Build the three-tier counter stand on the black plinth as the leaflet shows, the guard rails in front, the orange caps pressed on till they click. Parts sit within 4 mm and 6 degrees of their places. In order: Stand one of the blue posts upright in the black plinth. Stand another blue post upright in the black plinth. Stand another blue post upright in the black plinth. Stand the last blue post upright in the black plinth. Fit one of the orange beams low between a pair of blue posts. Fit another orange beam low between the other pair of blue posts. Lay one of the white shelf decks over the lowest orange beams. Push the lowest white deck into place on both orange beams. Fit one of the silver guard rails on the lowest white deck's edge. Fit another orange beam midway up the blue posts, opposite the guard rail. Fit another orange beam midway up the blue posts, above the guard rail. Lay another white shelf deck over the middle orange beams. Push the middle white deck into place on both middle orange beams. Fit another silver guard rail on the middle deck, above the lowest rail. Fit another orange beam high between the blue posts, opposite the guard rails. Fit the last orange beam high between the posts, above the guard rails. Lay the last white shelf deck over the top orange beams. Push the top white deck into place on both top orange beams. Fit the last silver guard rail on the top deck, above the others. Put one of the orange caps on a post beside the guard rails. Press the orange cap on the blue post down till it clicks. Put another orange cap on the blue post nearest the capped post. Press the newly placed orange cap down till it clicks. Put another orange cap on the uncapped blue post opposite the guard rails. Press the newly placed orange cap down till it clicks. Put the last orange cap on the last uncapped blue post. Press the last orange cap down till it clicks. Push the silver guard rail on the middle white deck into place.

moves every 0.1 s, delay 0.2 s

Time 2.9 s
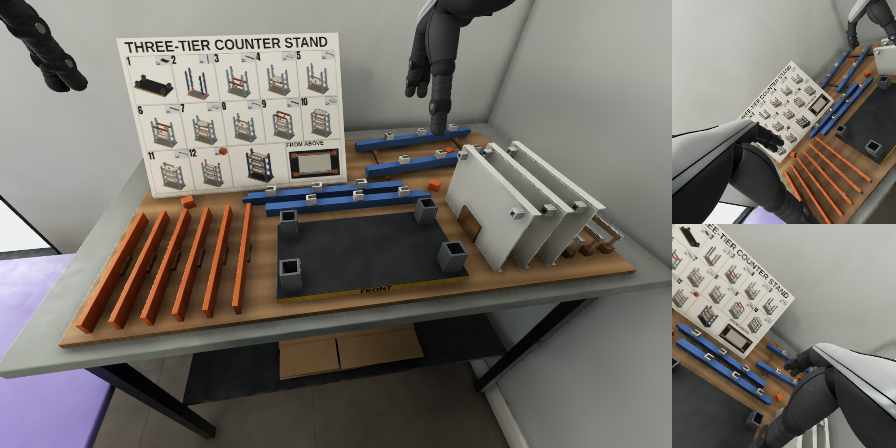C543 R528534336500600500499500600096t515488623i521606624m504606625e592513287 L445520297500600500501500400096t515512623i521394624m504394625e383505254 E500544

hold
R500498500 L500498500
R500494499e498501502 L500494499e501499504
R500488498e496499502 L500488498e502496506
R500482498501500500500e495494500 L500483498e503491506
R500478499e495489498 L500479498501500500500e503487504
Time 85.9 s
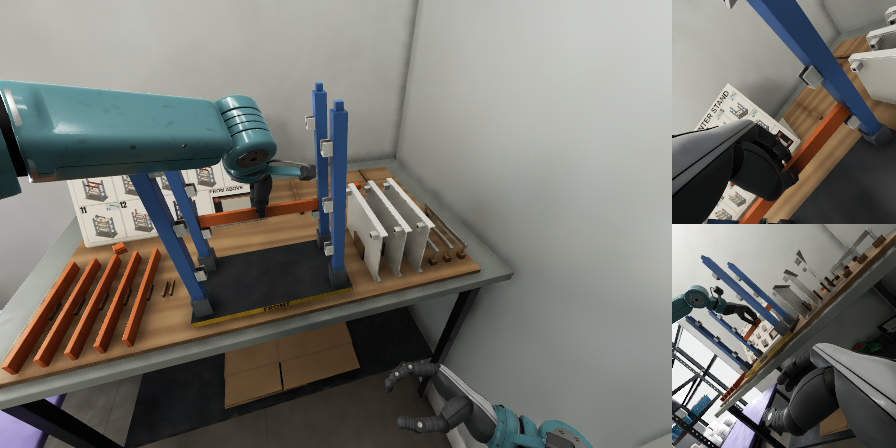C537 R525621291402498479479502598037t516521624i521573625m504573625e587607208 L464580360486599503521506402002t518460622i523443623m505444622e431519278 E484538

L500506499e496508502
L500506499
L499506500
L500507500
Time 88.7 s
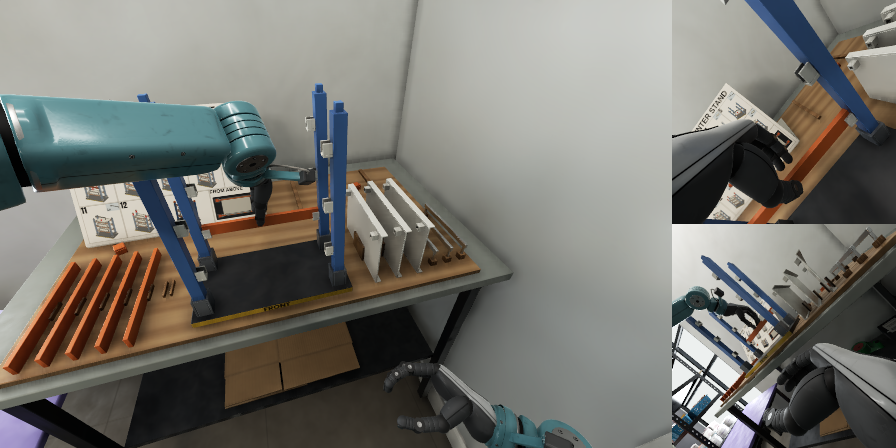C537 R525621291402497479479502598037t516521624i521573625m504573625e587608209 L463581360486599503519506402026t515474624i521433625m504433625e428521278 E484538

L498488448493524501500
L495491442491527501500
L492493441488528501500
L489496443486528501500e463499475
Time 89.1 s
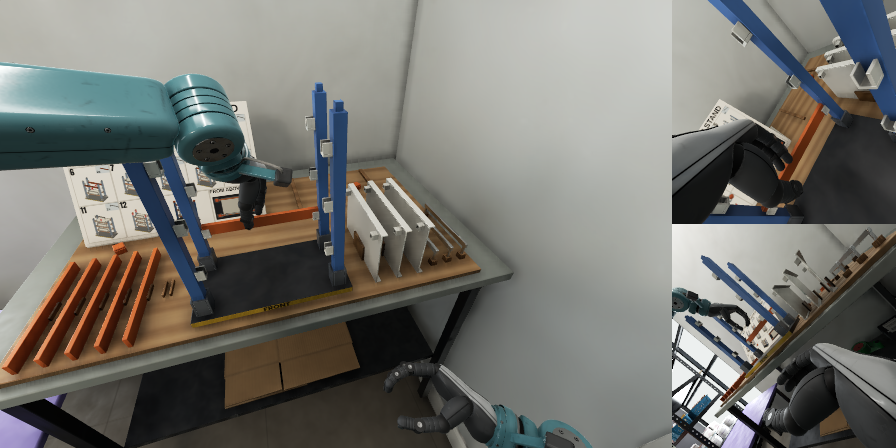C537 R525621291402497479479502598037t516521624i521573625m504573625e587607208 L463574345485599500494499400026t515474624i521433625m504433625e416513271 E484538

L484499447486527500500
L479501450485527498500
L472505454487527496500
L465508460491528494500
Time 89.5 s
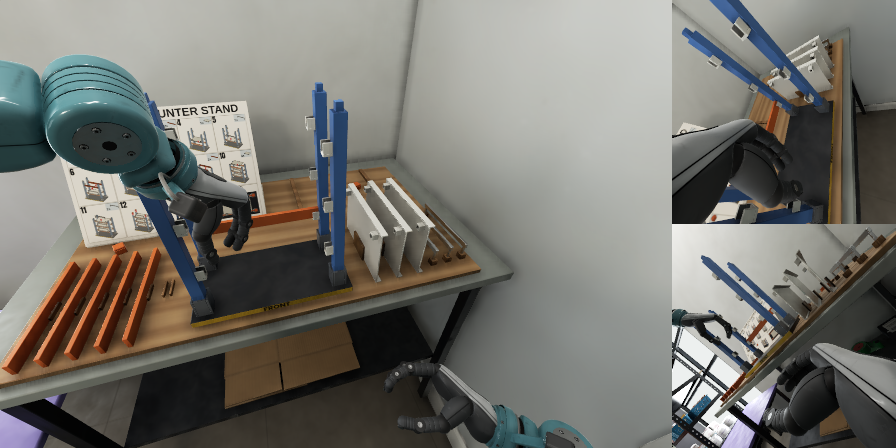C537 R525621291402497479479502598037t516521624i521573625m504573625e587607208 L459572321482598490455483412026t515474624i521433625m504433625e399512260 E484538

L457513472497528492500
L452518485504527491500e465533462
L450523502509525491500
L450525516512522493500
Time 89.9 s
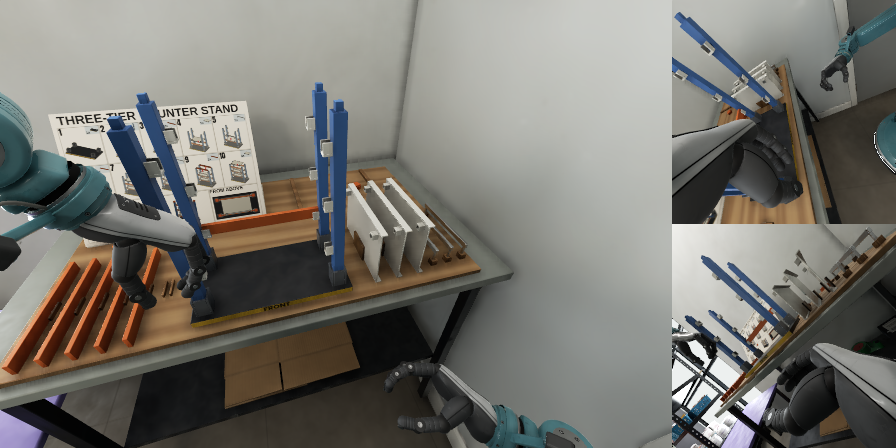C537 R525620291402497479479502598037t516521624i521573625m504573625e587607208 L445575304485598486423479439026t515474624i521433625m504433625e383524247 E484538

L453527529513518495500
L458528536512513497500
L464528542508508499500
L469528545504505500500e515514530
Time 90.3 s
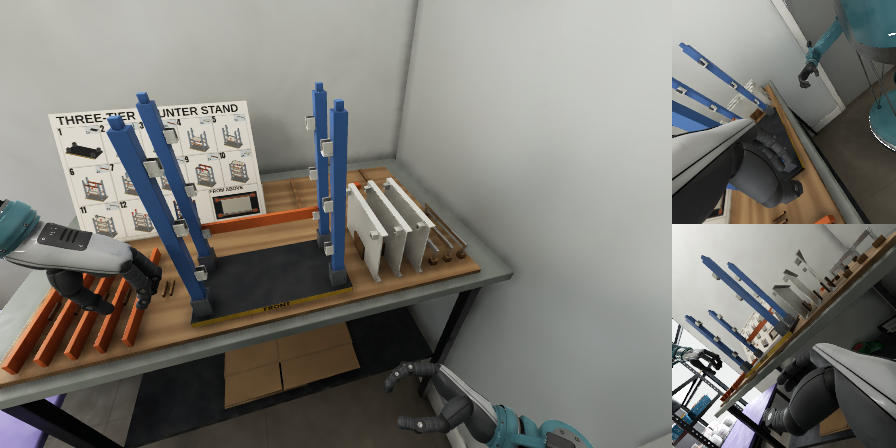C537 R525620291402498479479502598037t516521624i521573625m504573625e588607208 L425585310494600506407497465026t515474624i521433625m504433625e375537237 E484538

L475527543e520512535
L480524537e522512533
L488519526
L494514515
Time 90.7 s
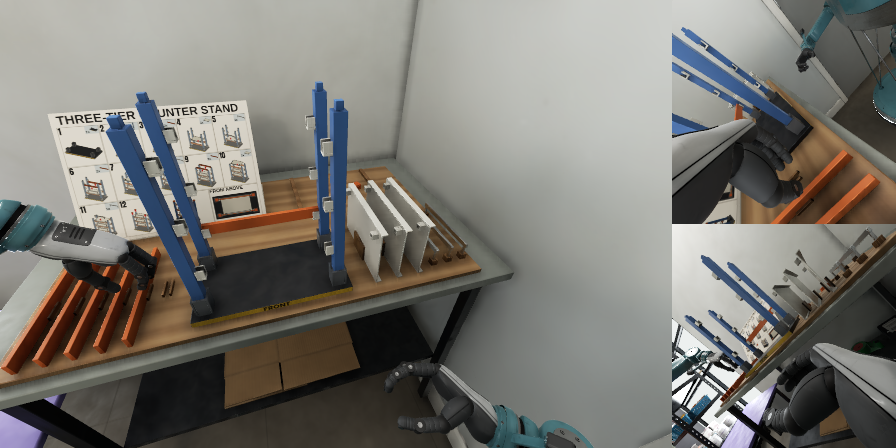C537 R525620291402498479479502598037t516521624i521573625m504573625e587607208 L411596328497599513404501472026t515474624i521433625m504433625e380544249 E484538

L498508506
hold
hold
hold
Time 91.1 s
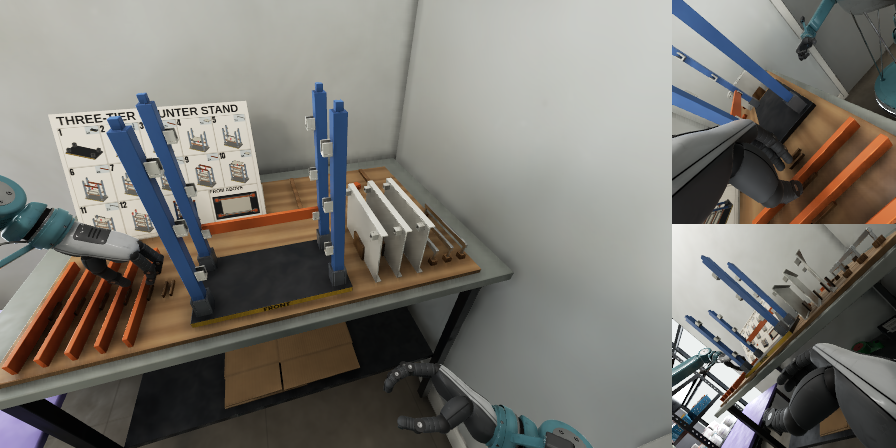C537 R525621291402498479479502598037t516521624i521573625m504573625e587607208 L407603336497599513404500473026t515474624i521433625m504433625e386548256 E484538

L500506501t500497500i500503500m500502500
L500512501t500496499i500502499m500501500
L500516500t501489497i500507498m500503499
L500514500t500499500i500501500m500499500
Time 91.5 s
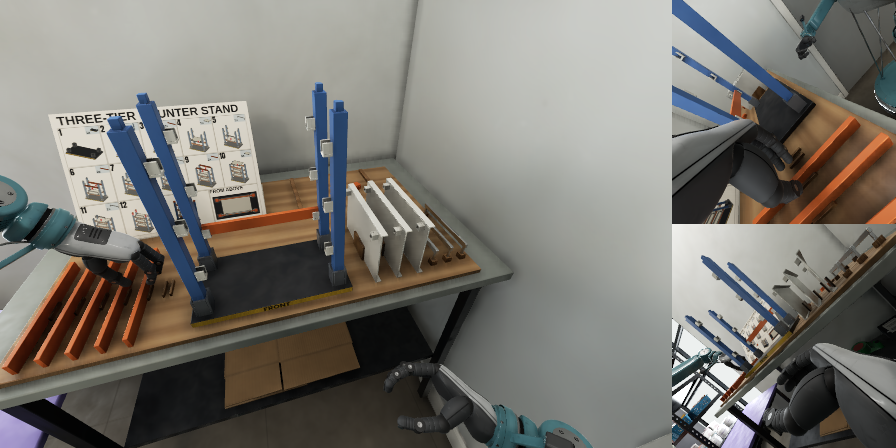C537 R525621291402497479479502598037t516521624i521573625m504573625e587607208 L407604336496599513404500472025t515473624i521433625m504433625e386549256 E484538

L500509500t500493498i500504499m500502499
Lt501487496i499508498m500505499
Lt499503501i500499501m500501501
Lt500503501i500498501m500499501
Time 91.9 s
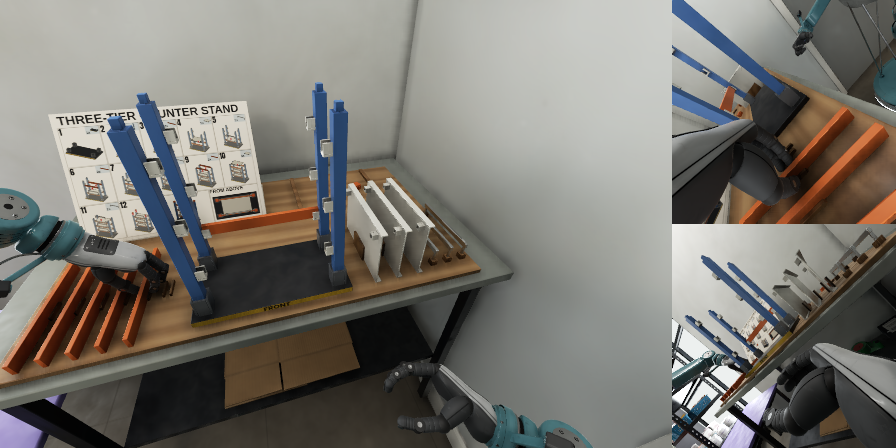C537 R525621291402498479479502598037t516521624i521573625m504573625e587607208 L407610336496599513404500472016t516467623i521437624m504435624e387551257 E484538

Lt499504503i500509498m500506501
Lt501489499i500512496m500511495
Lt504478491i500511496m500511495
Lt504478490i499511495m501511494
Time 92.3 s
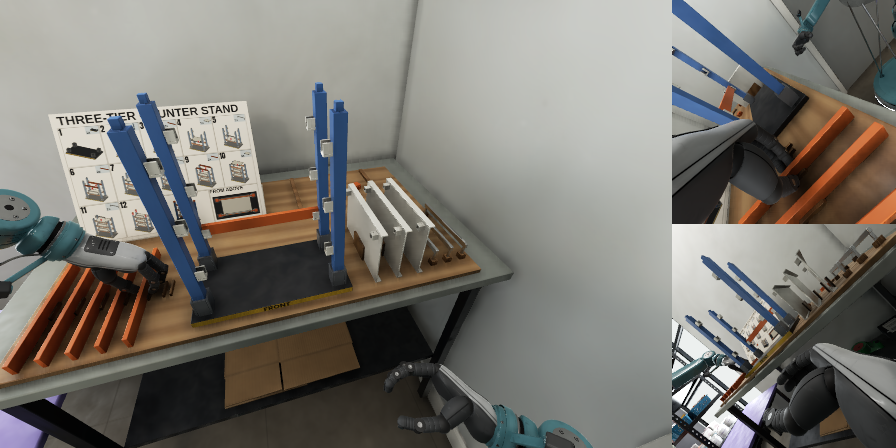C537 R525621291402498479479502598037t516521624i521573625m504573625e587607208 L407610336496599513404500472012t515466623i521441624m504437625e387551257 E484538

Lt504479491i499511495m501510494
hold
hold
Lt503479491
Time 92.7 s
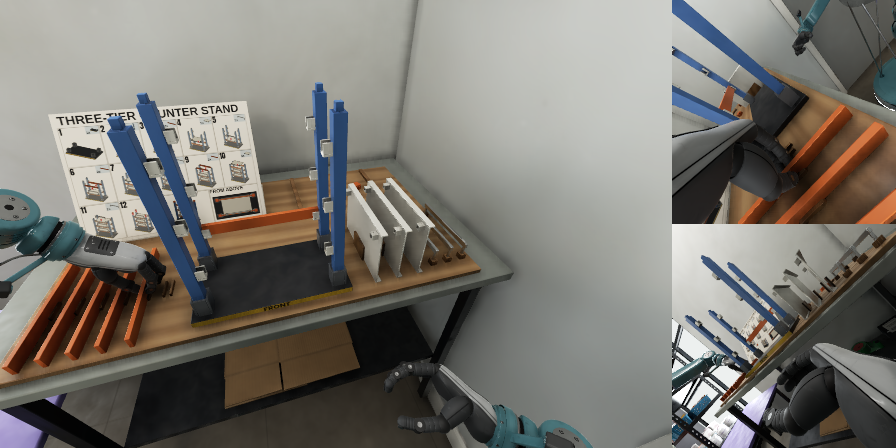C537 R525621291402498479479502598037t516521624i521573625m504573625e587607208 L407610336496599513404500473003t516462623i521444623m505444622e387551257 E484538

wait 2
L500494500
L500487499
L500479499501499500500
L501475498501497501500
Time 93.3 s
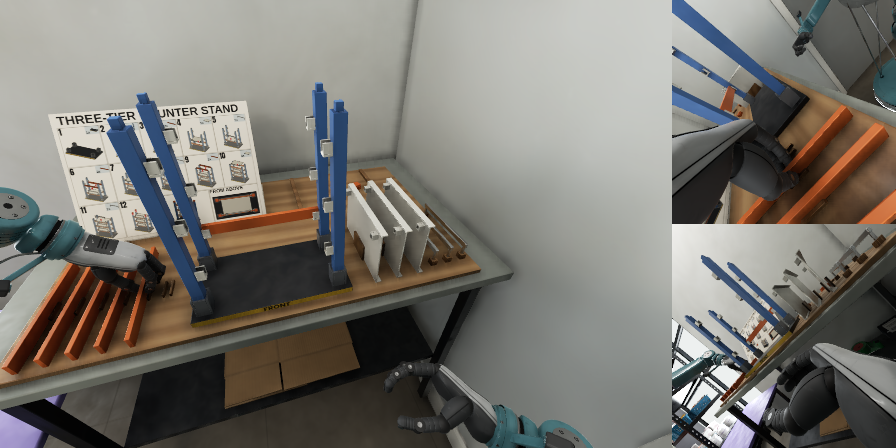C537 R525621291402498479479502598037t516521624i521573625m504573625e587607208 L407608336496599513404500473002t517462623i521444623m505445622e387551257 E484538

L505473490502493502500e485481481
L510475479503488502500e477478467
L517483467504483503500
L523492459504481503500
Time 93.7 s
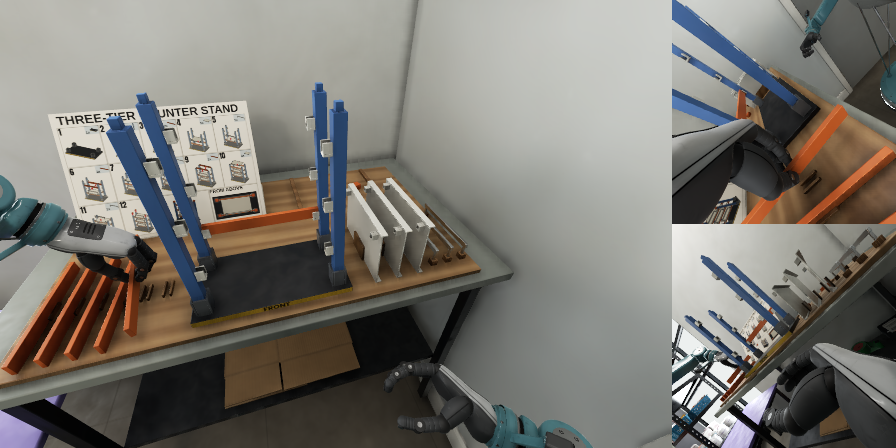C537 R525621291402497479479502598037t516521624i521573625m504573625e587607208 L409597332492598516407498463002t517462623i521444623m505446621e380543248 E484538

L530498456503480501500
L535501457503478500500
L542500463501477499500
L549497471498476497500
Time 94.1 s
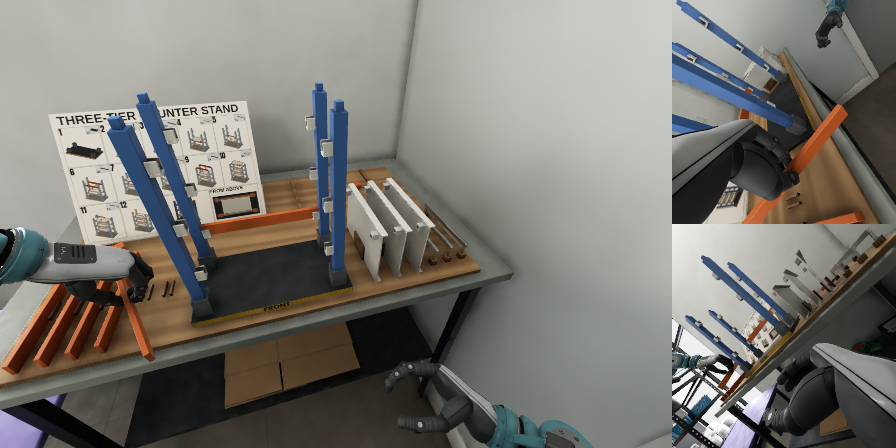C537 R525620291402497479479502598037t516521624i521573625m504573625e587607209 L418595317484597518420498440002t517462623i521444623m505446621e374539234 E484538

L554492484496475495500e513488530
L555486499495473494500e523483547
L554481510496473495500e535480557
L552479517499472496500e543479557
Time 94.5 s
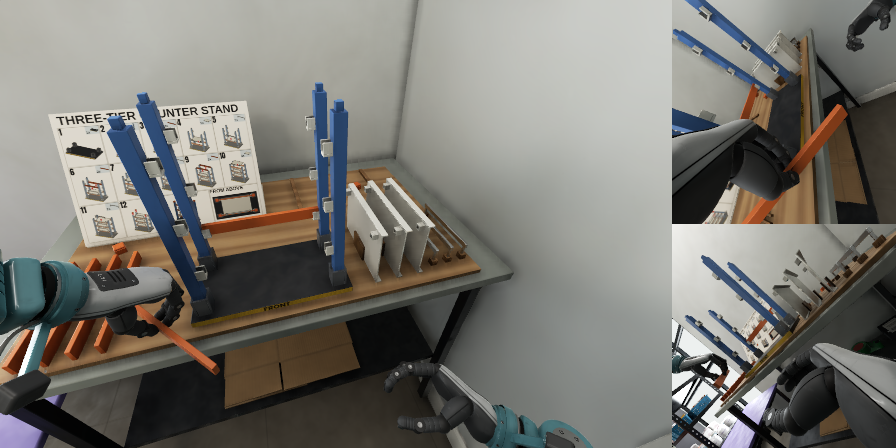C537 R525620291402498479479502598037t516521624i521573625m504573625e587607208 L442591307484598508450498414002t517462623i521444623m505446621e377533241 E484538

L550477522501472496500e551478553
L548476526503472497500
L543478527504474498500
L535483527504477498500
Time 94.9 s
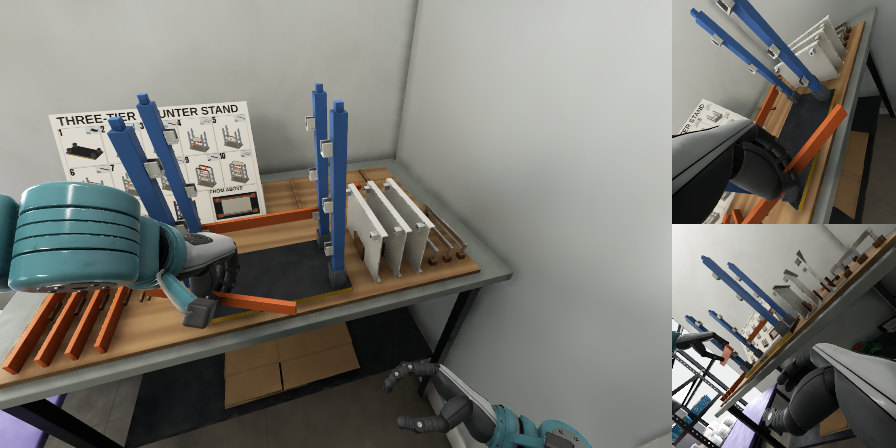C537 R525621291402497479479502598037t516521624i521573625m504573625e587608209 L461584314487599502482500402002t517462623i521444623m505446621e392526259 E484538

L522489522504482499500
L510495516503488500500
L502499509502493500500
hold
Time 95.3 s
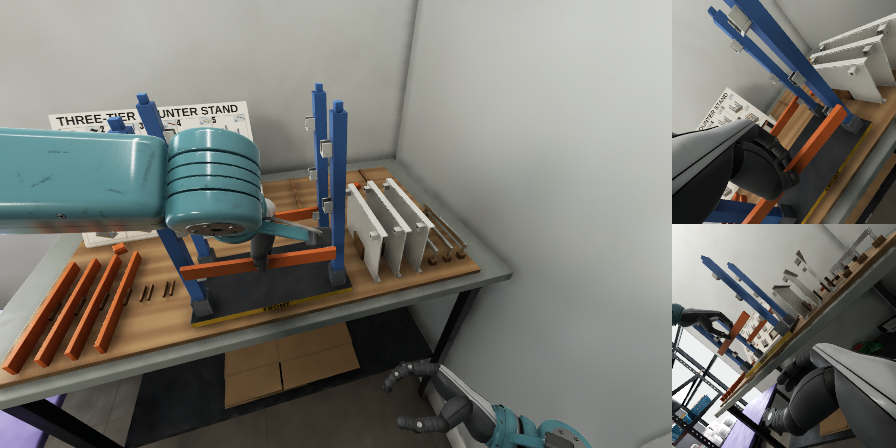C537 R525621291402497479479502598037t516521624i521573625m504573625e587608208 L473577324487599503513505401002t517462623i521444623m505446621e412522273 E484538

hold
L500500500
hold
L500500502499501499500
L500501505497503498500
